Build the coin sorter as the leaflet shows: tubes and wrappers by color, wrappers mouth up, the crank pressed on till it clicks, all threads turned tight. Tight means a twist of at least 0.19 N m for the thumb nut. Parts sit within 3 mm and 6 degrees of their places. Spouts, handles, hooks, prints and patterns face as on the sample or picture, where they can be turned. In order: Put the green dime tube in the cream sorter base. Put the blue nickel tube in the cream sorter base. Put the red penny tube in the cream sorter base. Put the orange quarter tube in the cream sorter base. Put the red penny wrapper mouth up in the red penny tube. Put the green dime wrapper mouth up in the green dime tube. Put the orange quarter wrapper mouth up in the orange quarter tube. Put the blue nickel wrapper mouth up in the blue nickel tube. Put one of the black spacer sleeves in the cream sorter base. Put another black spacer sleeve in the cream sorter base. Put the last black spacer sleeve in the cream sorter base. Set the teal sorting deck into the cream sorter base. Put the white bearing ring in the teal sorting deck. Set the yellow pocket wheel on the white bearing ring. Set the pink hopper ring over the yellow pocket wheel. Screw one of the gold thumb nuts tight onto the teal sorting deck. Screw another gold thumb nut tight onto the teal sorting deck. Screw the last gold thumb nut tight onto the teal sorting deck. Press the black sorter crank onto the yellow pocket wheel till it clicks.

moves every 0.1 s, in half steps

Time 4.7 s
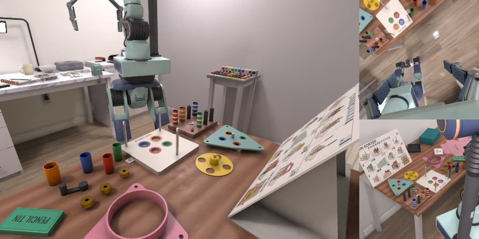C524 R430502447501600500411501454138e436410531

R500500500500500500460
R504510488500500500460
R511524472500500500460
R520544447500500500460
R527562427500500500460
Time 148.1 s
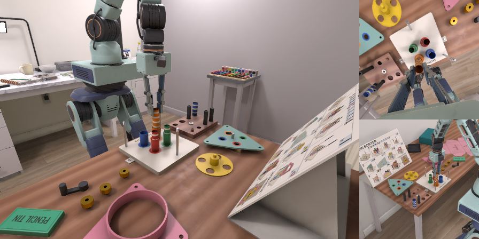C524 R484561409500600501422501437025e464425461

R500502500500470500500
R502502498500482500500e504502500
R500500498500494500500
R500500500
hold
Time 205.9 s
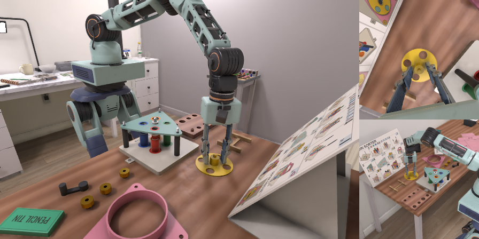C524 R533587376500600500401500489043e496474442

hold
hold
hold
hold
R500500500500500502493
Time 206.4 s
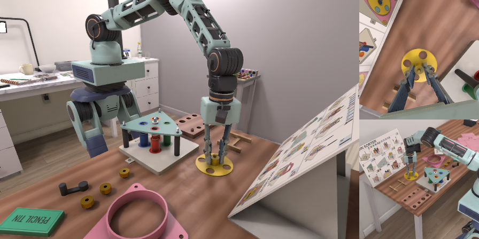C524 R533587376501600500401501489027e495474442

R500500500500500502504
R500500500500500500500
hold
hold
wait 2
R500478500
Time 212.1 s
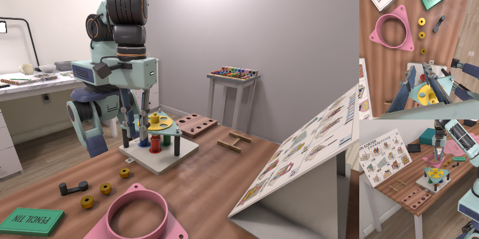C524 R477560364500600501405499533024e477447439

R473546385498516498500
R473548385498516498500
R476552395498516498500
R483560417496514498500
R488556445496510500500
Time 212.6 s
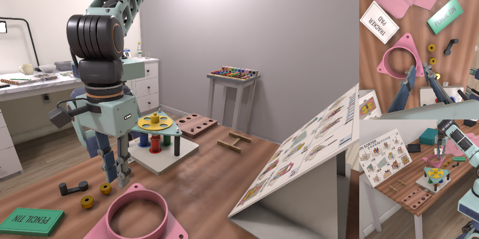C524 R471575335500600502412499547024e471470416

R495544474
R500526492
hold
hold
R502500500
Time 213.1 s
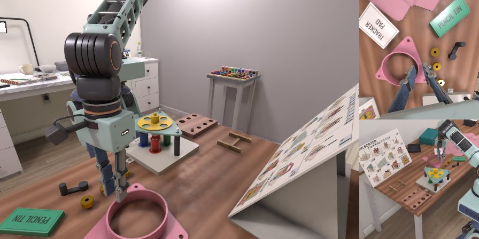C524 R470580333500600500412500548024e469476413

hold
hold
R500516496e502516496
R500534494e502530492
R500538496
R500526500
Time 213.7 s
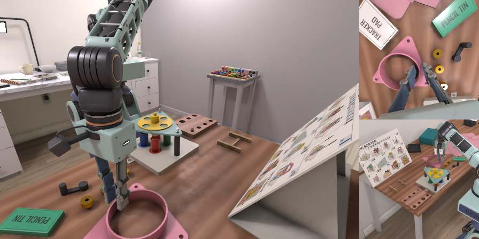C524 R471585332500600501412500548024e470480411

R500512500
R500504500
hold
R500500500500500498476
hold
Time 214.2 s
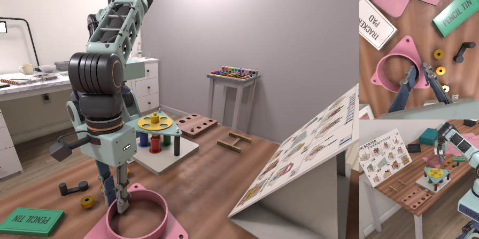C524 R471587332501600500412500548023e470481411

hold
hold
hold
hold
hold
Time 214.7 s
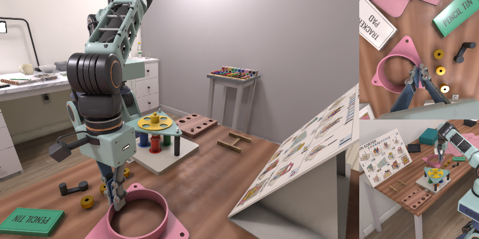C524 R471587332501600500412501548003e469481411

hold
hold
hold
R500476500
R500450502
R501420516500502500500
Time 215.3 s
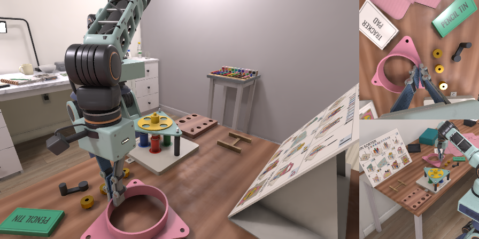C524 R471582332501600500412501548003e469477412

R503404536500504500500
R506402560500508500500
R507414582502510502500e529410575
R508432600502510502500e530418585
R508444608502512502500
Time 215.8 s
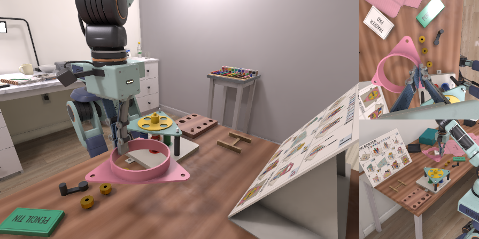C524 R472559350501600499416502554003e475453430

R507452614502514502500
R507454616502514502500
R507456616502514502500
R507458614504514500500
R507460616504514500500e482442601
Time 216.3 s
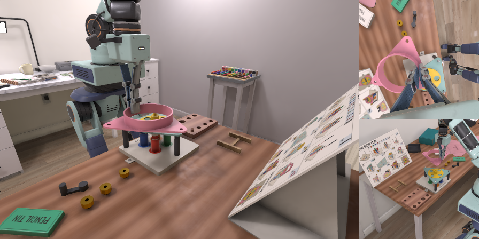C524 R473548378501600499422501563003e474433456

R507466618502514502500
R509492616502514502500
R508520606502512502500
R503552574502508502500
R500572538500504500500
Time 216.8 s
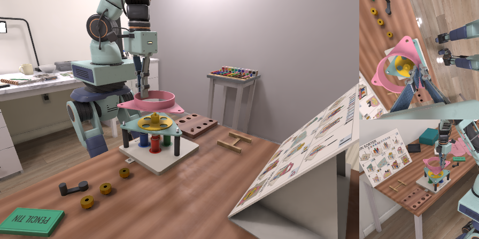C524 R474547408501600500430500572003e469424477

R500562512
R500538502
R500516502
hold
hold
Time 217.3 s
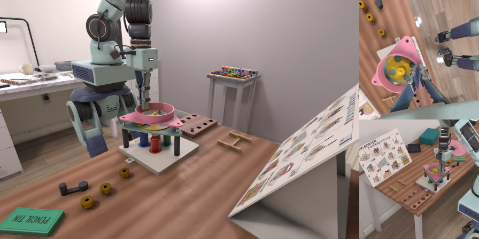C524 R474558410501600500431500572003e472427473

hold
hold
R502502498500504500500
R502504498502506500500
R502506500
R500506500
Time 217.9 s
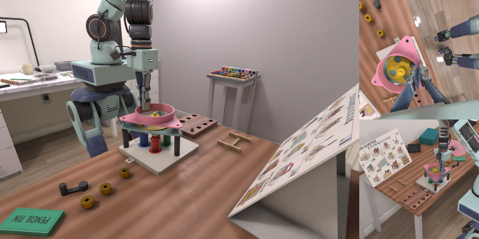C524 R475559410500600501433500574003e473428472

R500506500
R500504500
R500504500
R498504500
R498506500e508506502
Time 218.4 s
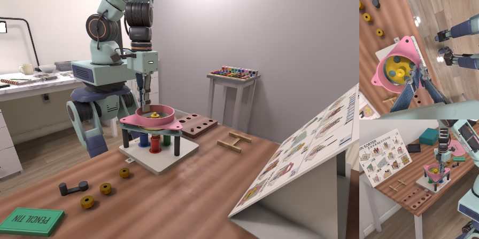C524 R475560410501600501433500574003e474429471

R500506500e508506502
R502508500e506504498
R500510500
R500510500
R500510500
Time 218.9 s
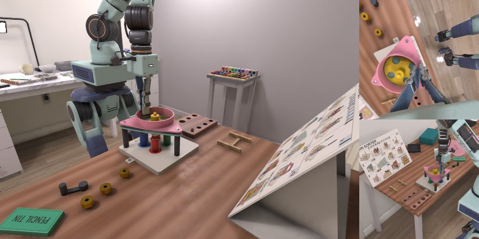C524 R475563410501600501433500574003e476430470

R500508500
R500508502
hold
R500500500500500500500
hold
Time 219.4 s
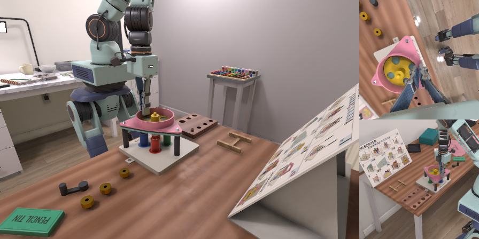C524 R475563410501600501433500574003e476430470

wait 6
R500498500
hold
hold
R500502500
R500504500
R500504500
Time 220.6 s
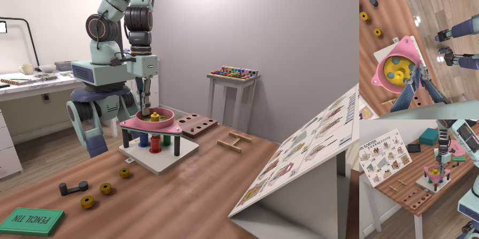C524 R475563410501600501433500574003e476430470

R500506500
R500504500
hold
hold
R500500500498500500510
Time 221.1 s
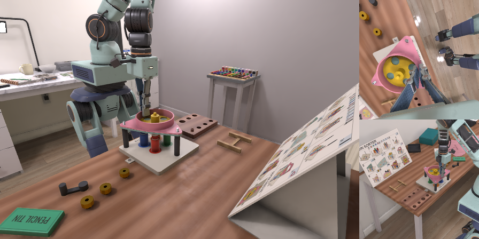C524 R475564410501600501433500574003e476431469

hold
hold
R500500500
R500492500
R500470498
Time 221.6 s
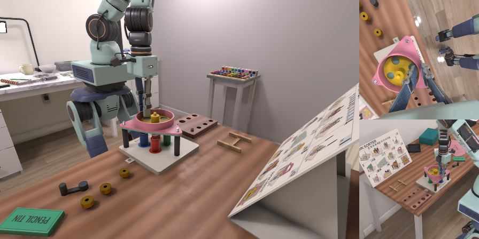C524 R474563410501600500433501574016e475430470

R499448486500492500527
R494436456500468502500
R487444421502444502500
R484482395502428502500
R483518381500418500500e504536398
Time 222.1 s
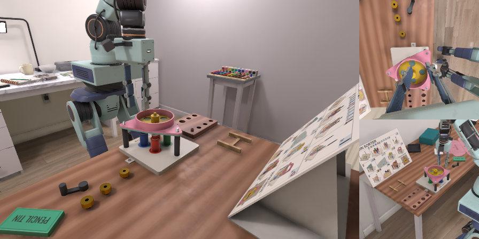C524 R472552392500600501407500538043e470428464

R481542379500416500500
R483554387500420498500
R484570395498426498500
R486582409498436498500
R491590436498454498500
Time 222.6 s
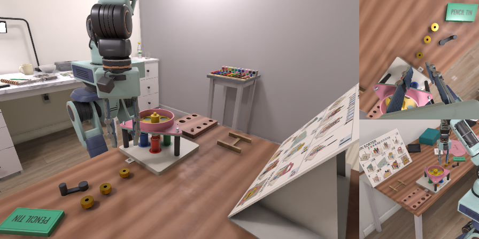C524 R468569364500600501404500472043e470444434

R496586462496472498500
R499564484
R500538496498496500500e508522488
R502516502
hold
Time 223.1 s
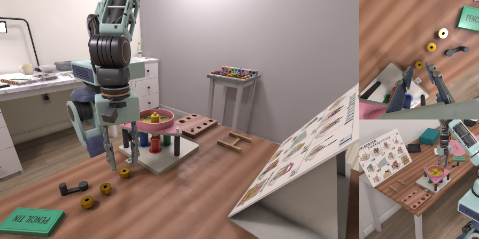C524 R468581360500600500407500464043e470453425

hold
R498514496
R498526494
R498528496
R500520500
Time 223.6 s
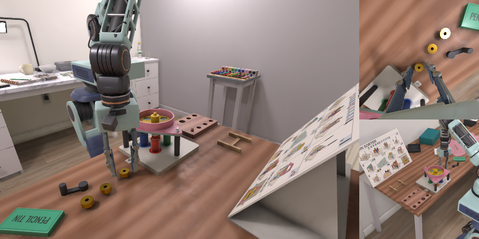C524 R468586360500600500407500464043e470456423

R500510500
R500504500
hold
R500500500500500500479
hold
hold
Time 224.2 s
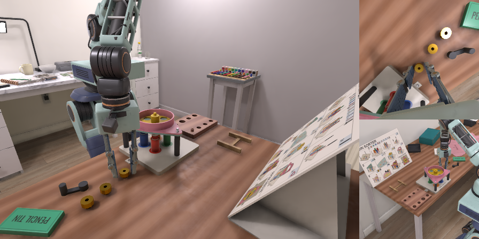C524 R468586360500600500407500464036e470457423

hold
hold
hold
R500500500500500500493
R500500500500500500504
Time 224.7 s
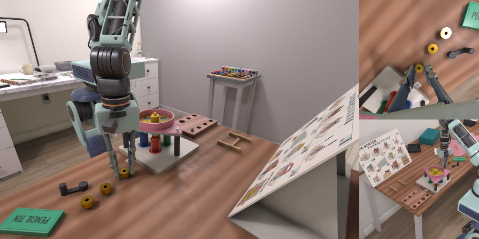C524 R468586359500600500407500464027e470457423

hold
hold
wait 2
R500476500
R500446500
R502410504498494500500
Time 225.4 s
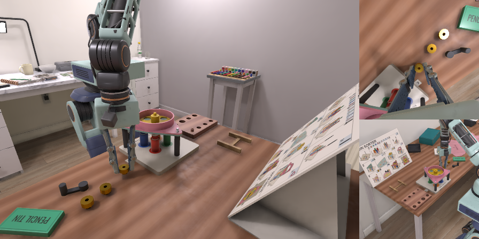C524 R468581359501600500407500464027e469453425

R504392512500482500500
R511394528500454500500
R516416549502426500500e476432555
R520442559502412500500
R520460561502410502500
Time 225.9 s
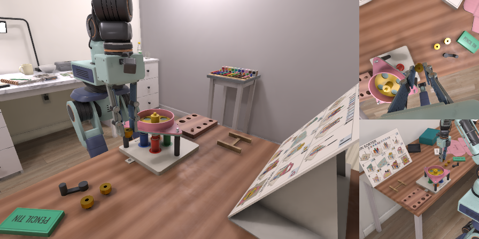C524 R470557369501600499435500424027e463435438

R520472559502410502500
R522478559502410500500
R520486559500410500500
R520488559500410500500
R520488561502410500500
